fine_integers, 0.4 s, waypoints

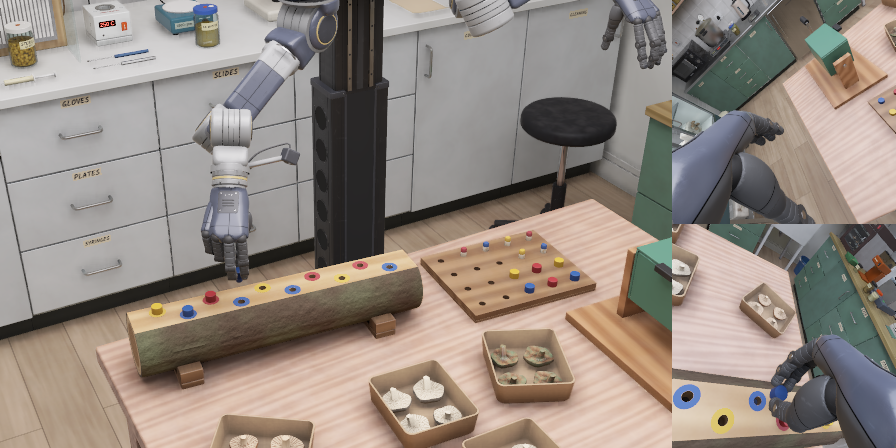R 535 -570 1039, 0 0 -100, 87 -48 0, 12, tips 15 33 124, 24 59 125, 6 61 125, -10 42 57, -22 41 52. L 458 319 1237, 0 0 -100, -100 0 0, 96, tips 15 12 123, 21 -106 124, 4 -106 125, -13 -107 122, -28 -104 102. Base. Camera 1801 -1053 1915, -76 40 -51, 47 88 -1
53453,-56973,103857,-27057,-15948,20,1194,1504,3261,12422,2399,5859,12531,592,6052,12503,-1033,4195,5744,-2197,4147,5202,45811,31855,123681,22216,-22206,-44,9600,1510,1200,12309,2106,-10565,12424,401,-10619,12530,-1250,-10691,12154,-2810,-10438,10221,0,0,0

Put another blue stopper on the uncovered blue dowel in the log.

53503,-56828,101204,-27055,-15951,18,0,1416,3695,12395,2392,5753,12521,587,5667,12339,-1033,4195,5844,-2097,4047,5301,45816,31861,123677,22215,-22206,-36,9600,1510,1200,12309,2106,-10565,12424,401,-10619,12530,-1250,-10691,12154,-2810,-10438,10221,-1,3,-2
